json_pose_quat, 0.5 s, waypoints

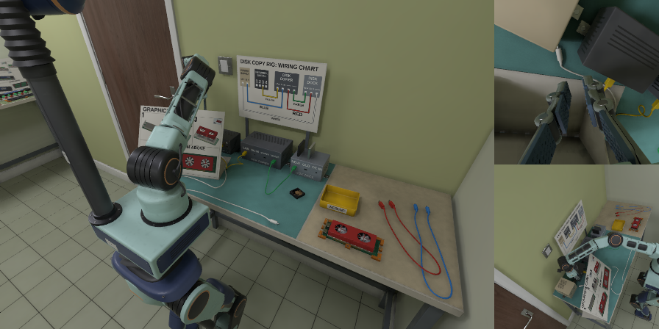R 565 313 1009, -4 -15 -99, 70 -71 8, 20. Base. Camera -301 -499 1527, 70 45 -56, 53 -85 -2
{"arm": {"position": [0.565, 0.313, 1.009], "rotation": [0.061, 0.924, 0.375, -0.047], "gripper": 0.020}, "base": [0.000, 0.000, 0.000]}

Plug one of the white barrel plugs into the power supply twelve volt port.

{"arm": {"position": [0.559, 0.337, 0.966], "rotation": [0.073, 0.958, 0.268, -0.063]}}
